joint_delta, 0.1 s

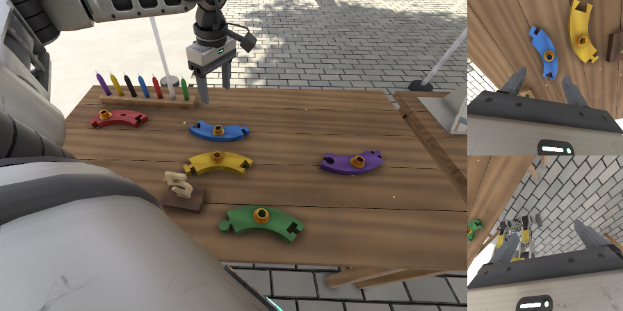R joints -6 104 30 121 -65 103 -142, 306 -351 287, 0 0 -100, 0 -100 0, 110. L joints 101 68 -100 101 -86 89 -59, 431 355 155, 0 0 -100, -100 2 0, 72. Torso joints 391. Base. Head 37 52. Camera 100 46 457, 49 38 -79, 61 -80 0

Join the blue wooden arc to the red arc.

L467516491526477463685500 B500500500
